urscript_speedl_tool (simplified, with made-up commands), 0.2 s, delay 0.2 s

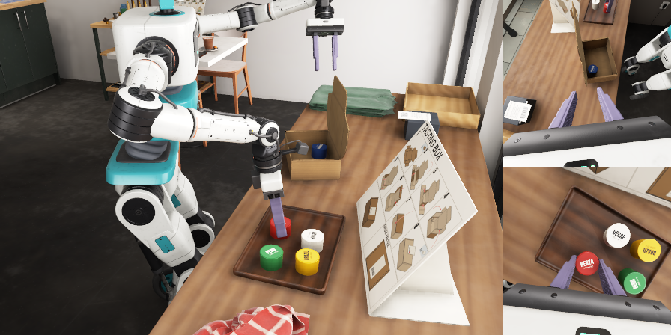R 64 651 927, 17 98 0, 2 0 -100, 52. L 254 419 1548, 1 87 -50, -100 0 -2, 50. Base. Camera 685, -1 47 88, 100 1 0

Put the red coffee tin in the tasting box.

right: speedl(in_tool([0.027, 0.000, -0.152, 0.00, 0.00, 0.00]), a=5)
right: rq_move(172)
left: speedl(in_tool([0.000, 0.000, 0.000, 0.00, 0.00, 0.00]), a=5)
left: rq_move(156)
set_base([0.000, 0.000, 0.00])
